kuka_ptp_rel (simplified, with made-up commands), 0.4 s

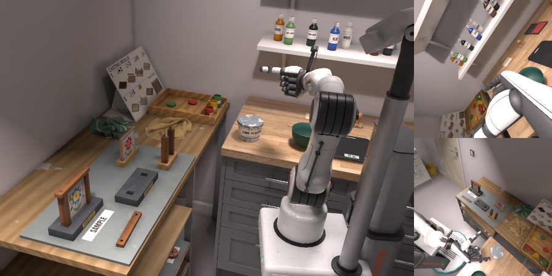R joints 97 -32 138 68 28 14, 150 -502 416, 80 -59 -14, -59 -71 -39, 99, tips 21 -16 175, 21 148 176, 9 62 111, -14 56 101, -31 55 90. Torso joints 501. Base. Camera 350 1090 981, 3 -87 -48, -100 -6 6

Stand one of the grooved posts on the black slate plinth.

PTP_REL {A1 -1.62, A2 0.80, A3 -0.83, A4 -3.01, A5 0.62, A6 1.92}
GRIP(80.2)
SET_thumb({thumb_x 0.3, thumb_y 11.3, thumb_z 1.1})
SET_index({index_x -0.4, index_y -19.1, index_z 2.0})
SET_middle({middle_x 0.0, middle_y 0.1, middle_z -2.2})
SET_ring({ring_x 0.0, ring_y 1.4, ring_z -5.5})
SET_little({little_x 0.9, little_y -0.7, little_z -4.5})
